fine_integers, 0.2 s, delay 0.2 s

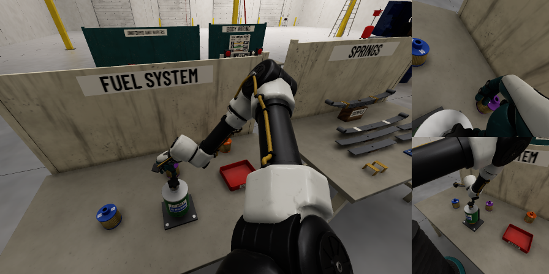R 455 -350 257, 0 0 -100, 100 -5 0, 44, tips 6 18 123, 24 78 126, 6 78 125, -10 40 66, -21 39 59. Base. Camera 44 -77 805, 48 -64 -60, -80 -60 0
45498,-34957,25705,22735,21631,-16,4449,582,1813,12317,2375,7753,12568,611,7769,12544,-982,3997,6596,-2129,3863,5923,0,0,0

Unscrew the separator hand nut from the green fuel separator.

44509,-31747,25666,22793,21628,-7,4183,1908,2019,12393,2377,7734,12566,610,7857,12544,-988,3990,6566,-2042,3874,5869,-5,18,4
